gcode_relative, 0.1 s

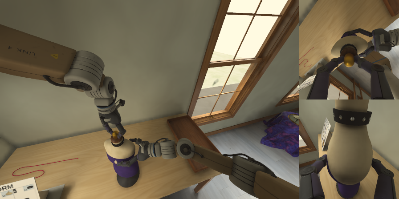R 372 129 319, 17 90 -40, 98 -18 0, 98, tips 0 -61 146, 0 53 147. L 376 150 461, 0 0 -100, -41 -91 0, 19, tips 0 18 145, 0 -18 146. Base. Camera 104 0 843, 81 0 -58, 0 -100 0

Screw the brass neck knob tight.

T1 G91 G1 X0.0 Y0.0 Z0.0 A0.0 B0.0 C0.0 S82.6
T2 G91 G1 X0.2 Y-0.4 Z0.1 A0.1 B0.0 C-10.1 S4.8
